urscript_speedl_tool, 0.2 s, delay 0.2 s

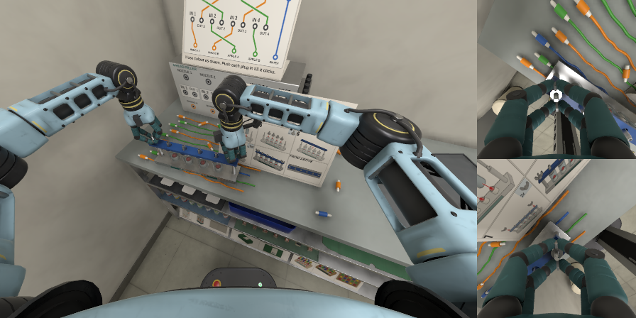R -18 428 345, 0 100 0, 42 0 -91, 0, tips 19 -7 130, 19 7 130, -19 9 131, -19 -5 130. L -315 428 432, 0 100 0, 95 0 31, 0, tips 19 5 130, 19 -10 131, -19 -7 130, -19 8 131. Base. Head 0 52. Camera 553, 0 79 61, 100 0 0

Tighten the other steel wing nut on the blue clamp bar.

speedl(in_tool([0.004, -0.001, 0.000, 0.00, 0.00, 2.23]), a=5) # right
rq_move(255) # right
set_thumb([0.000, 0.000, 0.000]) # right
set_index([0.000, 0.000, 0.000]) # right
set_middle([0.000, 0.002, 0.006]) # right
set_ring([0.000, 0.000, 0.000]) # right
speedl(in_tool([0.000, 0.003, 0.001, 0.03, -0.03, 2.25]), a=5) # left
rq_move(254) # left
set_thumb([0.000, 0.000, 0.000]) # left
set_index([0.000, 0.000, 0.000]) # left
set_middle([0.000, 0.000, 0.000]) # left
set_ring([0.000, 0.000, 0.000]) # left
set_base([0.000, 0.000, 0.00])
set_head([0.00, 0.00])
